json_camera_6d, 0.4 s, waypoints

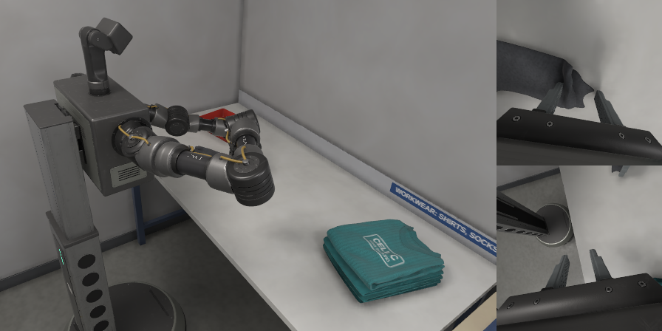R -55 64 1345, -25 64 73, 81 -27 52, 39. L -57 62 1815, -7 83 56, 27 55 -79, 60. Base. Camera 1046, 6 -84 -53
{"right": {"position": [-0.055, 0.064, 1.345], "rotation": [-0.529, -0.721, 0.448, 0.811, -0.272, 0.518], "gripper": 0.039}, "left": {"position": [-0.057, 0.062, 1.815], "rotation": [0.960, -0.099, 0.262, 0.272, 0.555, -0.786], "gripper": 0.060}, "base": [0.000, 0.000, 0.000]}

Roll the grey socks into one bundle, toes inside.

{"right": {"position": [-0.055, 0.063, 1.346], "rotation": [-0.529, -0.720, 0.448, 0.810, -0.272, 0.519], "gripper": 0.039}, "left": {"position": [-0.055, 0.069, 1.820], "rotation": [0.960, -0.101, 0.260, 0.269, 0.585, -0.765], "gripper": 0.060}, "base": [0.000, 0.000, 0.000]}
